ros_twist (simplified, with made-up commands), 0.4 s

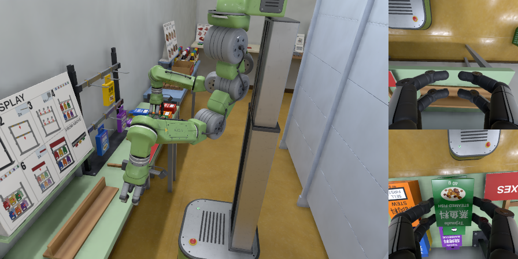R 433 -203 76, 2 0 -100, 3 100 0, 65, tips 19 -40 146, 18 41 146, -18 41 146, -18 -40 146. L 322 482 112, 17 0 -99, 0 100 0, 15, tips 18 15 130, 18 -15 131, -18 -15 131, -18 16 131. Base. Camera 75 1075 698, 9 -88 -47, -99 -14 6

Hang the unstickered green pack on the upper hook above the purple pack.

right_twist: {linear: {x: 0.041, y: 0.037, z: 0.080}, angular: {x: -0.03, y: -0.58, z: 0.00}}
right_gripper: {position: 0.050}
right_thumb: {thumb_x: 0.000, thumb_y: 0.000, thumb_z: 0.000}
right_index: {index_x: 0.000, index_y: 0.005, index_z: 0.000}
right_middle: {middle_x: 0.000, middle_y: 0.005, middle_z: 0.000}
right_ring: {ring_x: 0.000, ring_y: -0.005, ring_z: 0.001}
left_twist: {linear: {x: 0.000, y: 0.000, z: 0.000}, angular: {x: 0.00, y: 0.00, z: 0.00}}
left_gripper: {position: 0.014}
left_thumb: {thumb_x: 0.000, thumb_y: 0.000, thumb_z: 0.000}
left_index: {index_x: 0.000, index_y: 0.000, index_z: 0.000}
left_middle: {middle_x: 0.000, middle_y: 0.000, middle_z: 0.000}
left_ring: {ring_x: 0.000, ring_y: 0.000, ring_z: 0.000}
cmd_vel: {linear: {x: 0.000, y: 0.000}, angular: {z: 0.000}}
